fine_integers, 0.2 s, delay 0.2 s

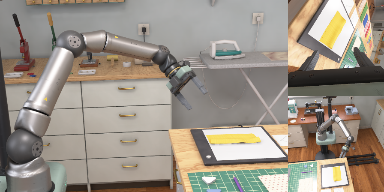R 638 219 1049, 55 -50 -67, 49 -45 75, 90. Base. Camera 373 -1301 1554, 4 95 -30, 100 -5 -3
63848,21850,104893,21393,9431,4181,8950,0,0,0

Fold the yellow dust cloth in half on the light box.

done
